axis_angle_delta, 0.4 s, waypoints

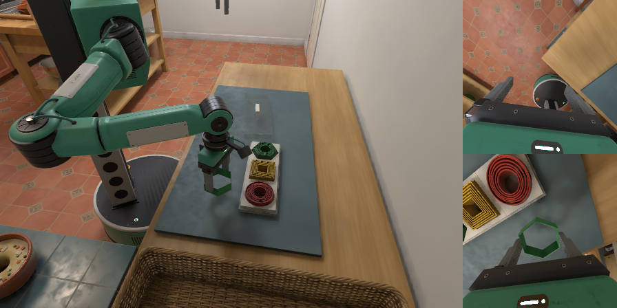R 216 -647 885, -1 0 -100, -78 -62 1, 77. L 602 293 1080, 0 0 -100, 0 -100 0, 110. Base. Camera 42 -1161 1448, 29 69 -66, 92 -39 0

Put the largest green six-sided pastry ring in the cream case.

right position: 13.6 6.3 1.9; rotation: -0.01 -0.03 1.00 12.2; gripper: 7.1
left position: 0.0 0.0 0.0; rotation: -0.98 0.14 -0.14 0.1
base: 0.0 0.0 0.0
